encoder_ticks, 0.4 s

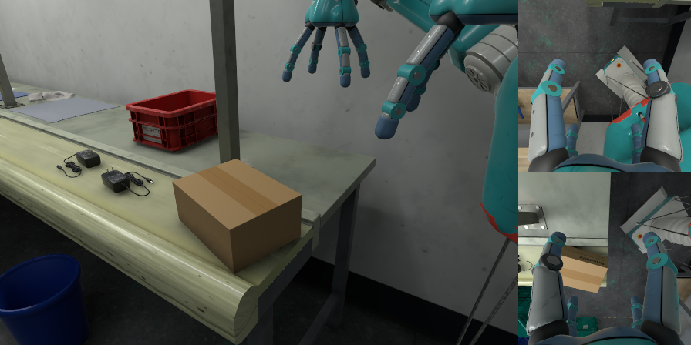R joints 144 99 -108 121 -57 98 137, 343 -356 285, 0 0 -100, 0 100 0, 126, tips 0 -73 123, 72 0 123, 0 72 123, -72 0 123. L joints 124 28 -68 91 -62 97 4, 353 -34 293, 0 0 -100, 0 -100 0, 126, tips 0 73 123, 73 0 123, 0 -73 123, -73 0 123. Torso joints 253. Camera 580 196 373, -18 -89 -43, -98 21 -1
3689,3177,819,3429,1398,3166,3612,126,0,-73,123,72,0,123,0,72,123,-72,0,123,3464,2371,1277,3082,1346,3156,2088,126,0,73,123,73,0,123,0,-73,123,-73,0,123,253

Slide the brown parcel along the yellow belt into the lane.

3684,3170,818,3436,1398,3153,3627,126,0,-73,123,72,0,123,0,72,123,-72,0,123,3462,2376,1278,3086,1347,3156,2088,126,0,73,123,73,0,123,0,-73,123,-73,0,123,253
